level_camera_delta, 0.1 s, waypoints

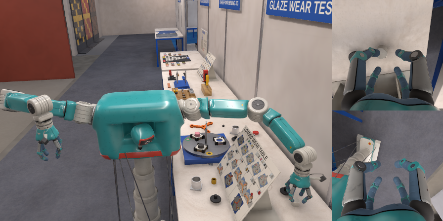R -484 564 940, 0 100 1, -90 0 43, 44, tips 0 -29 123, 29 0 123, 0 29 123, -29 0 123. L 545 837 959, 0 100 1, 56 1 -83, 49, tips 0 31 124, 31 0 123, 0 -31 123, -31 0 123. Base. Camera 897, -2 38 92, 100 4 0

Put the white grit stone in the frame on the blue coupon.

R500501500499500501499t500500500i500500500m500500500r500500500 L500499500499500499499t500500500i500500500m500500500r500500500 B500500501
